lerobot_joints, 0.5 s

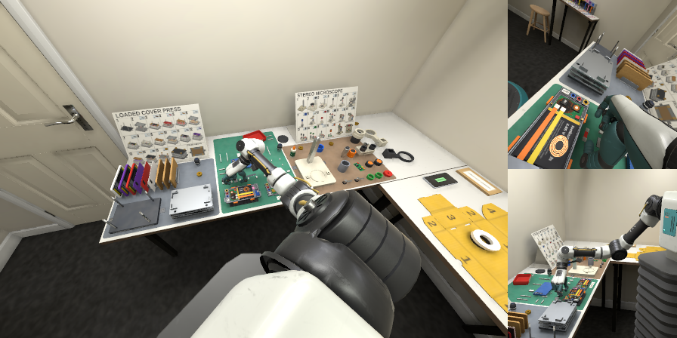R joints 19 32 75 66 -84 -59, 454 -361 814, -12 7 -99, 59 80 -1, 28, tips 16 17 106, 16 77 108, 6 43 74, -10 41 66, -21 39 59. Torso joints 405. Base. Head -47 49. Camera 51 -62 1504, 45 -48 -76, -73 -69 1
{"j1.pos": 19.0, "j2.pos": 32.1, "j3.pos": 74.7, "j4.pos": 65.6, "j5.pos": -83.6, "j6.pos": -59.4, "grip.pos": 29, "thumb_x.pos": 15.7, "thumb_y.pos": 17.2, "thumb_z.pos": 106.4, "index_x.pos": 15.9, "index_y.pos": 77.4, "index_z.pos": 107.6, "middle_x.pos": 6.4, "middle_y.pos": 43.5, "middle_z.pos": 74.1, "ring_x.pos": -9.5, "ring_y.pos": 40.7, "ring_z.pos": 65.8, "little_x.pos": -21.4, "little_y.pos": 39.1, "little_z.pos": 59.5, "t1.pos": 405.1, "forward.pos": 0.0, "left.pos": 0.0, "turn_left.pos": 0.0, "pan.pos": -46.5, "tilt.pos": 48.7}

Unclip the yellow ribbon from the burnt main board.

{"j1.pos": -7.2, "j2.pos": 36.8, "j3.pos": 106.7, "j4.pos": 52.8, "j5.pos": -61.7, "j6.pos": -14.4, "grip.pos": 30, "thumb_x.pos": 15.6, "thumb_y.pos": 16.8, "thumb_z.pos": 106.3, "index_x.pos": 15.8, "index_y.pos": 77.7, "index_z.pos": 107.5, "middle_x.pos": 6.5, "middle_y.pos": 43.5, "middle_z.pos": 73.6, "ring_x.pos": -9.5, "ring_y.pos": 40.7, "ring_z.pos": 65.9, "little_x.pos": -21.1, "little_y.pos": 39.2, "little_z.pos": 58.8, "t1.pos": 405.0, "forward.pos": -0.1, "left.pos": -0.1, "turn_left.pos": 0.0, "pan.pos": -46.5, "tilt.pos": 48.7}
